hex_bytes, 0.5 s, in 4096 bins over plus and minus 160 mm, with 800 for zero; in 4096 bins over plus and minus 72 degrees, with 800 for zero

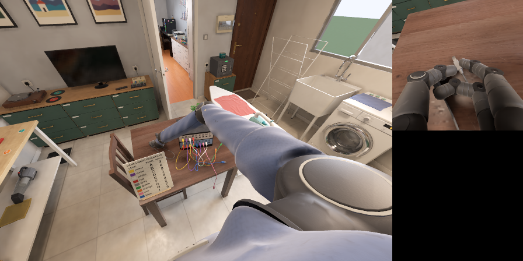R -373 975 856, -35 69 63, 93 20 30, 0, tips 0 -12 168, 15 12 176, -15 -25 119. Base. Camera 1738, 0 69 72, 100 0 0

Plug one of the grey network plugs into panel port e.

8647F975C800800800FFF8007A68218008008008008008007FF8017FF
